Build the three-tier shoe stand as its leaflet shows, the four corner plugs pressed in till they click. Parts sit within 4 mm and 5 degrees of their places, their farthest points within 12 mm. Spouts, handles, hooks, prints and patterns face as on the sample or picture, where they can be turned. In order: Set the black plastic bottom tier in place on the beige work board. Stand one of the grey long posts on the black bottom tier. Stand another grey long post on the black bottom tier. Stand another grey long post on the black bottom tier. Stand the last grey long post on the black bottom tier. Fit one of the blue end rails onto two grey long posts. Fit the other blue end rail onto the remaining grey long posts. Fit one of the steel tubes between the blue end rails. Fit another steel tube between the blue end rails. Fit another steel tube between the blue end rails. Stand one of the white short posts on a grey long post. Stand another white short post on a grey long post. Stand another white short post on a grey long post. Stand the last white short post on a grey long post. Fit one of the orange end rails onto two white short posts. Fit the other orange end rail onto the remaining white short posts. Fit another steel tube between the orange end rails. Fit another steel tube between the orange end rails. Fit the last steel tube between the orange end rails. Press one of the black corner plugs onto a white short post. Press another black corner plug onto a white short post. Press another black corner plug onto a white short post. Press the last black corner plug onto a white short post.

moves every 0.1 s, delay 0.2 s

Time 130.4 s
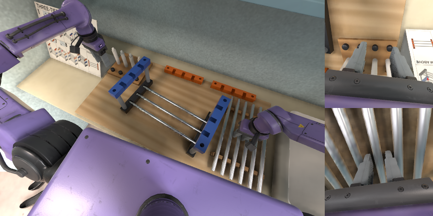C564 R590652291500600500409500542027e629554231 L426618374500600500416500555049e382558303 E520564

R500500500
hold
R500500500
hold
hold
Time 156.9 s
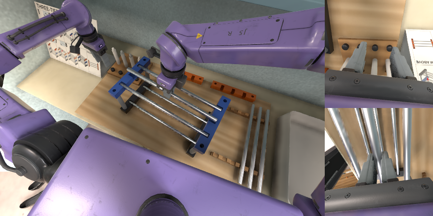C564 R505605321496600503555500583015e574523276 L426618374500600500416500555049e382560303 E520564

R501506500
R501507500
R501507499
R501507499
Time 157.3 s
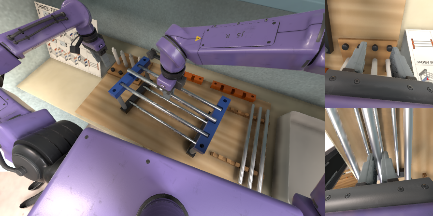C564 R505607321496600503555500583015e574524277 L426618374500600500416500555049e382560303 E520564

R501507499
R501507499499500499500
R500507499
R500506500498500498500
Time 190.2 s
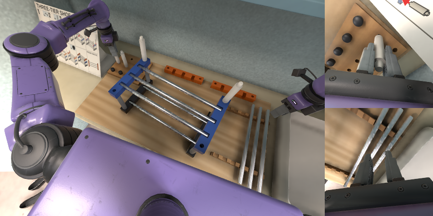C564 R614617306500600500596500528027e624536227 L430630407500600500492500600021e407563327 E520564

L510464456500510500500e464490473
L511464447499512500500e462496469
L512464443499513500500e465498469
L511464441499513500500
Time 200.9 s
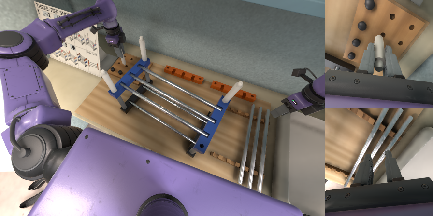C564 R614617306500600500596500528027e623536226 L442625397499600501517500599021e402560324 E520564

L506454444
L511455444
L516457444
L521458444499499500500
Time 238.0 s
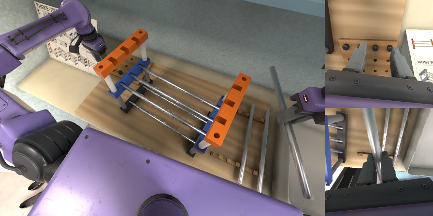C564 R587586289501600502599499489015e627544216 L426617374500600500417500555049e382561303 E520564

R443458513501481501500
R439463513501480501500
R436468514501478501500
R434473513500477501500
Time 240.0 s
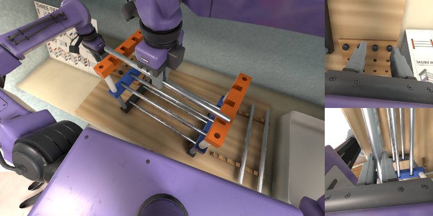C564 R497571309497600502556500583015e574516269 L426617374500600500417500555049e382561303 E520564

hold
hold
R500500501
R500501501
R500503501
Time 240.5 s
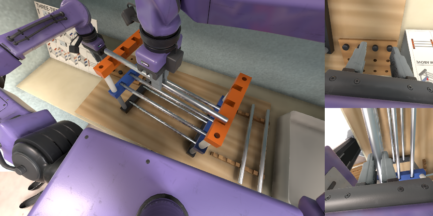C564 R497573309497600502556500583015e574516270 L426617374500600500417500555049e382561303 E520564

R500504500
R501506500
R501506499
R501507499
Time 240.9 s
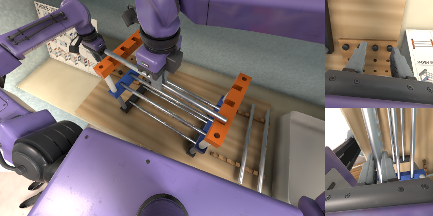C564 R497574309497600502556500583015e574517270 L426617374500600500417500555049e382561303 E520564

R501507499
R501507500
R501506500
R501506500500499499500
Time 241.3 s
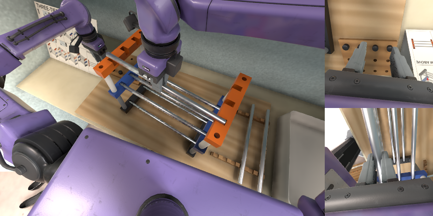C564 R497576309497600502556500583015e574518271 L426617374500600500417500555049e382561303 E520564

R501506499499499498500
R500507499498500497500
R500507500498500497500
R500507500
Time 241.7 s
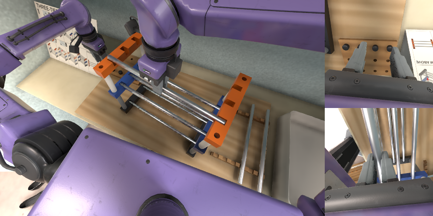C564 R497579309498600501556500583015e574518272 L426617374500600500417500555049e382561303 E520564

R500507501499500499500
R501507501
R501509501499500499500
hold
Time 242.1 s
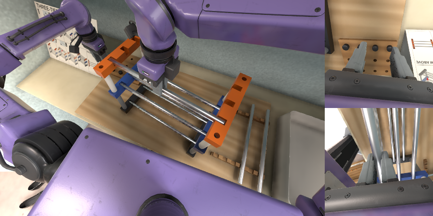C564 R497580309500600500556500583015e572519273 L426617374500600500417500555049e382561303 E520564

R501507501
R501506501
R501504500
R501502500500500500500
R500500500
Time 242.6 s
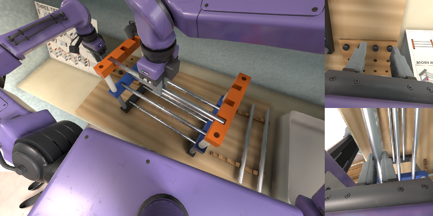C564 R497580309500600500556500583015e572519273 L426617374500600500417500555049e382561303 E520564

R500499499
hold
hold
hold
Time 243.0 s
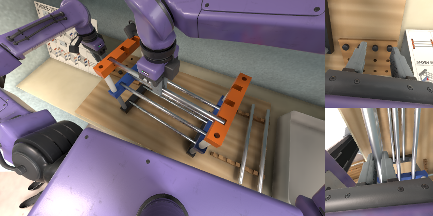C564 R497580309500600500556500583015e572518272 L426617374500600500417500555049e382561303 E520564

hold
hold
R501500500500500500512
hold
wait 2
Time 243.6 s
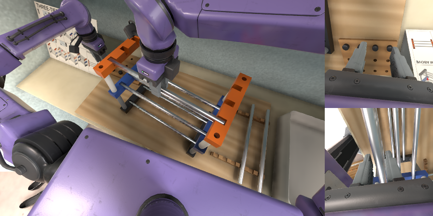C564 R497580309500600500556500583027e572518272 L426617374500600500417500555049e382561303 E520564

R500500500
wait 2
R500492500
R500483500
R501472499
R503467498
R512466495500502500500
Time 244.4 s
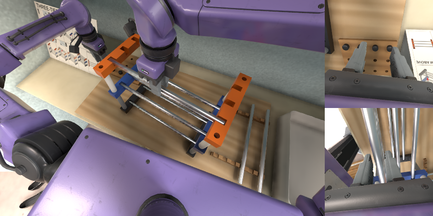C564 R497578309500600500556500583027e572518272 L426617374500600500417500555049e382561303 E520564

R522469490500504500500e515487479
R538474484500508499500
R551479479499512499500
R560487476498514498500
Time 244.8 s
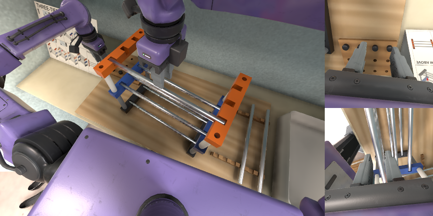C564 R500567308500600500557500582027e574514267 L426617374500600500417500555049e382561303 E520564

R565494475498516498500
R566502476498516498500
R566508477498517498500
R565514477497518497500
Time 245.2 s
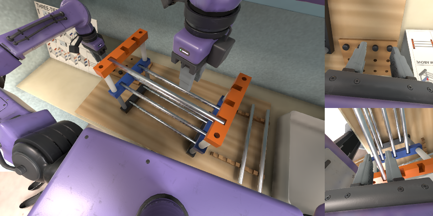C564 R518562301501600499568500573027e588512257 L426617374500600500417500555049e382561303 E520564

R565519478497519497500
R564524480497519498500
R563528482497519498500
R561532483497519498500
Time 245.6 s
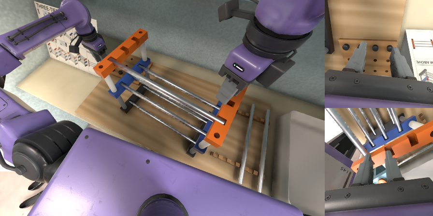C564 R540565293503600496582500558027e604517244 L426617374500600500417500555049e382561303 E520564

R559535485498520498500
R557538487499520499500
R555541488500520499500
R554544489500520500500
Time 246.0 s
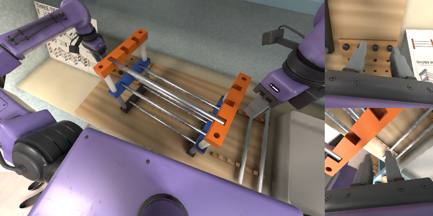C564 R560575288503600493592500539027e617527232 L426617374500600500417500555049e382561303 E520564

R553546491501520499500
R551547492502520499500
R549549493502520499500
R548551494502520499500
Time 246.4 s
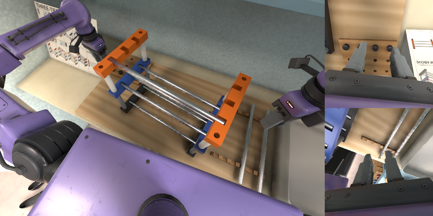C564 R580591284500600493599501514027e627546217 L426617374500600500417500555049e382561303 E520564

R547552495503519499500
R546554495503519499500
R544555495503518499500
R542557494502518498500
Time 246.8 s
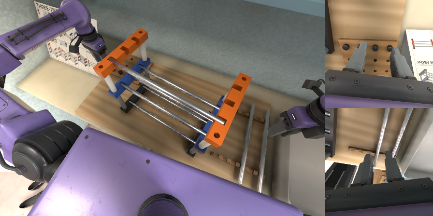C564 R596607282499600496600501491027e630565206 L426617374500600500417500555049e382561303 E520564

R539559495502517498500
R532561495501516498500
R526560496501515498500
R517551496501512498500
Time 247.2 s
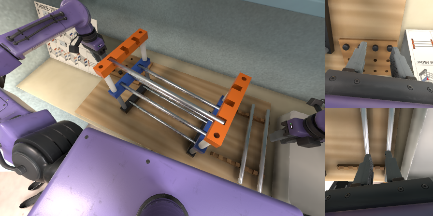C564 R610626281499600499596501471027e627579199 L426617374500600500417500555049e382561303 E520564

R510538498501508499500
R504523499501505499500
hold
hold
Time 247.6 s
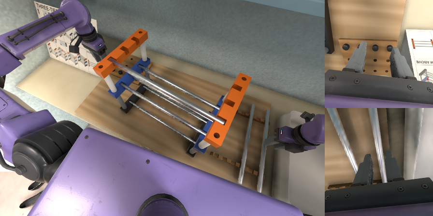C564 R615641279500600500592500460027e625583196 L426617374500600500417500555049e382561303 E520564

R500501500500500500500
R500500499
hold
hold
hold
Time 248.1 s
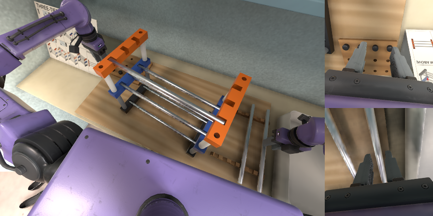C564 R615643279500600500591500458027e625583196 L426617374500600500417500555049e382561303 E520564

R499509500
R499518500
R499524500
R500522500
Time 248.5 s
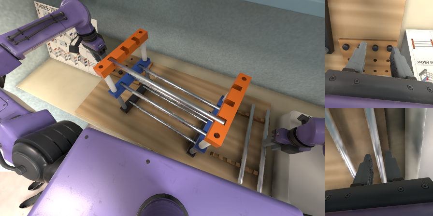C564 R615646279500600500591500458027e625583196 L426617374500600500417500555049e382561303 E520564

R500515500
hold
hold
R499500500500500500473
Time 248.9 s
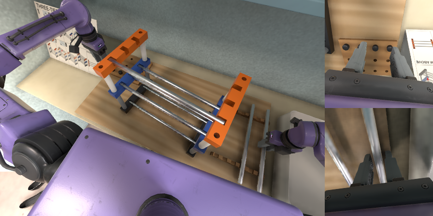C564 R615651279500600500591500458027e626583197 L426617374500600500417500555049e382561303 E520564

R500500500
hold
hold
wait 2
R500494500
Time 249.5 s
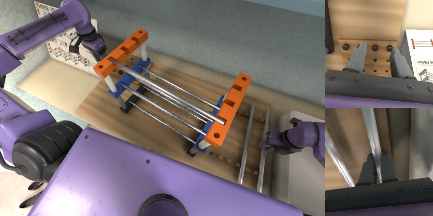C564 R615652279500600500591500458015e626583197 L426617374500600500417500555049e382561303 E520564

R500486500
R499471500500497500500
R497459500500494500500
R492446500500492500500
R487438501500490500500
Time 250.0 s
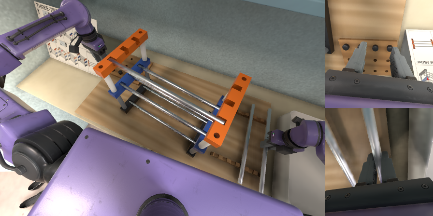C564 R615646279500600500591500459015e625583196 L426617374500600500417500555049e382561303 E520564

R482434502500489500500
R477434504500489500500
R472435505500489500500
R469436507500489500500
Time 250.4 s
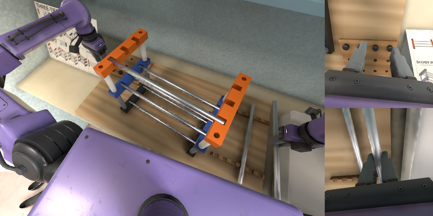C564 R612629280500600501595500468015e626581197 L426617374500600500417500555049e382561303 E520564

R466438509500489500500
R464440511500489500500
R461442513500489500500
R459444515501488501500
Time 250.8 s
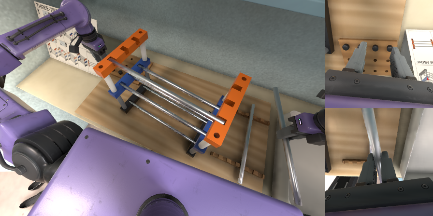C564 R601605282501600501598499482015e629564206 L426617374500600500417500555049e382561303 E520564

R457446517501486501500e491445533
R455447519501485501500
R453450521501484501500
R451452524501483501500
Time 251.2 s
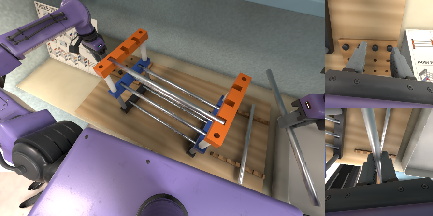C564 R589589286501600501600499494015e628550213 L426617374500600500417500555049e382561303 E520564

R449456526501481501500
R448459528501480501500
R446463530501478501500
R445466532501478501500
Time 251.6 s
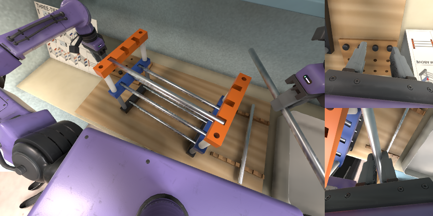C564 R572571295500600502599499516015e619530229 L426617374500600500417500555049e382561303 E520564

R444471534501477501500
R443477536501477501500
R442483538501476501500
R441489540501476501500
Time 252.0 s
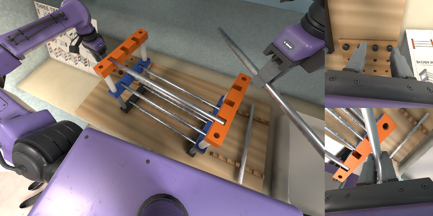C564 R556561304500600502593500538015e610521240 L426617374500600500417500555049e382561303 E520564

R441497541501477501500
R442505542501478501500
R444514542501479501500
R448522541501481501500
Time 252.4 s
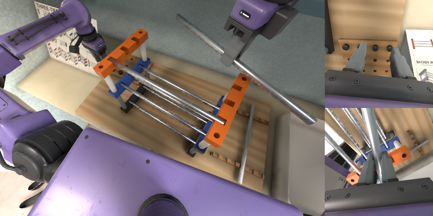C564 R537557316499600502579500561015e595516255 L426617374500600500417500555049e382561303 E520564

R456531535501484501500
R465535528501487501500
R478532519501491501500
R489525511501494501500
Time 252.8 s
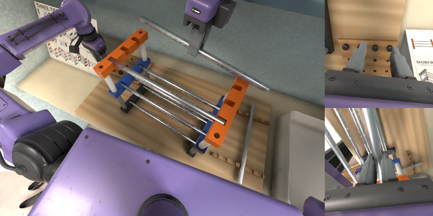C564 R520563329498600501563501578015e580518270 L426617374500600500417500555049e382561303 E520564

R496516505
hold
hold
hold
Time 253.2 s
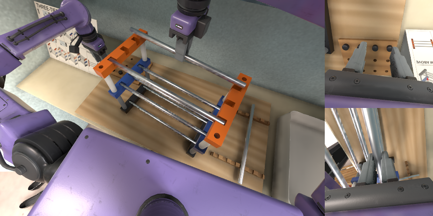C564 R514572334497600502556501583015e577523275 L426617374500600500417500555049e382561303 E520564

hold
hold
R500501500501499500500
R500502500
R500504500
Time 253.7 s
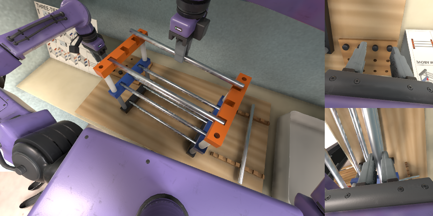C564 R513573334496600502556500583015e577523276 L426617374500600500417500555049e382561303 E520564

R500505500
R500506499
R501507499
R501507499
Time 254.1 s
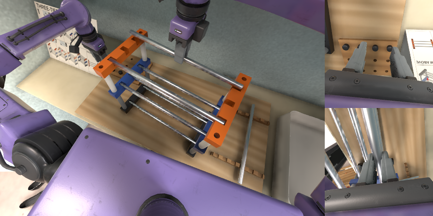C564 R513574334496600503555500583015e577524276 L426617374500600500417500555049e382561303 E520564

R501506499
R500506500
R501506500
R501506500499500499500
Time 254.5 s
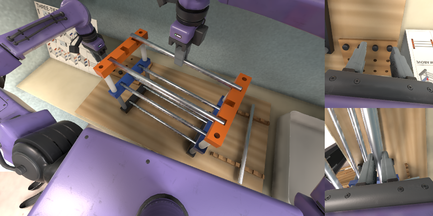C564 R514576334496600503555500583015e578524276 L426617374500600500417500555049e382561303 E520564

R501506499499500498500
R500506499498500497500
R500506500
R500506500498500498500
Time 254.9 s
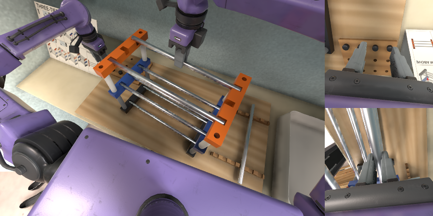C564 R514579334498600502555500583015e578525277 L426617374500600500417500555049e382561303 E520564

R501506501
R501506501
R501508502
R501511502
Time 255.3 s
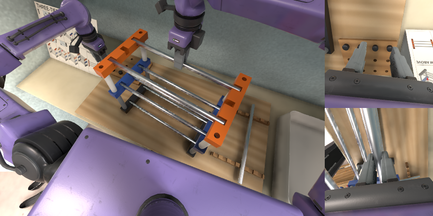C564 R514580334499600500555500583015e577526278 L426617374500600500417500555049e382561303 E520564

hold
R501509502
R501507501
R501505501
R501503500
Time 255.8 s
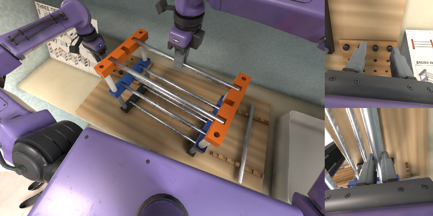C564 R514580335499600500556500583015e576526279 L426617374500600500417500555049e382561303 E520564

R500501500500500500500
R500500499
hold
hold
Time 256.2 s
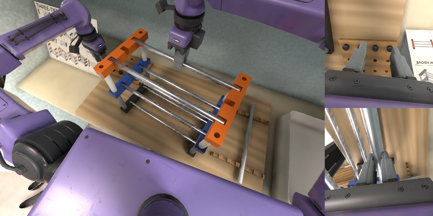C564 R514580334499600500555500583015e577526278 L426617374500600500417500555049e382561303 E520564

hold
R500500500500500500512
hold
hold
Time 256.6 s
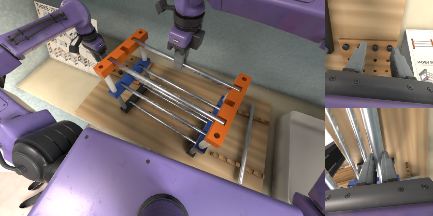C564 R514580334499600500556500583015e577525278 L426617374500600500417500555049e382561303 E520564

hold
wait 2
R501491499
R501481499
R502470499500501500500
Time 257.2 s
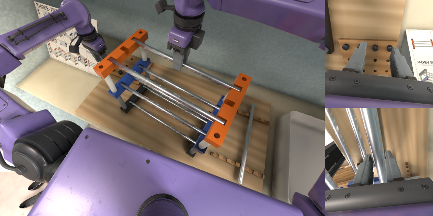C564 R514580334500600500556500583027e576525277 L426617374500600500417500555049e382561303 E520564

R504464497500503500500
R513464491500506500500
R525466485501509501500
R540472476501513501500
